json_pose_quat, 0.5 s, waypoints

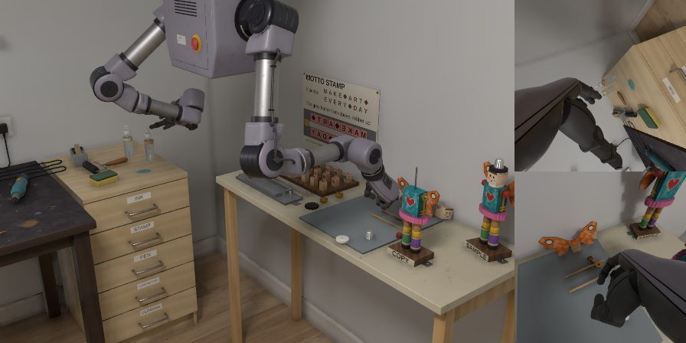R 357 -301 900, 12 56 -82, 68 -65 -34, 7, tips 15 31 109, 22 63 110, 5 43 74, -11 40 66, -27 38 59. L 23 484 1012, -69 59 -42, -71 -66 24, 96, tips 15 12 123, 26 -105 124, 5 -106 125, -16 -106 122, -40 -102 103. Base. Camera -839 -1442 1643, 52 77 -37, 82 -57 -3
{"right": {"position": [0.357, -0.301, 0.900], "rotation": [0.253, -0.893, -0.333, -0.164], "gripper": 0.007, "thumb": [0.015, 0.031, 0.109], "index": [0.022, 0.063, 0.110], "middle": [0.005, 0.043, 0.074], "ring": [-0.011, 0.040, 0.066], "little": [-0.027, 0.038, 0.059]}, "left": {"position": [0.023, 0.484, 1.012], "rotation": [0.118, -0.744, 0.397, 0.524], "gripper": 0.096, "thumb": [0.015, 0.012, 0.123], "index": [0.026, -0.105, 0.124], "middle": [0.005, -0.106, 0.125], "ring": [-0.016, -0.106, 0.122], "little": [-0.040, -0.102, 0.103]}, "base": [0.000, 0.000, 0.000]}

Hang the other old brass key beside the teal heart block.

{"right": {"position": [0.414, -0.319, 0.874], "rotation": [0.077, -0.981, -0.180, -0.014], "gripper": 0.008, "thumb": [0.015, 0.030, 0.109], "index": [0.023, 0.063, 0.110], "middle": [0.005, 0.043, 0.073], "ring": [-0.012, 0.040, 0.066], "little": [-0.027, 0.038, 0.058]}, "left": {"rotation": [0.117, -0.744, 0.397, 0.524]}}
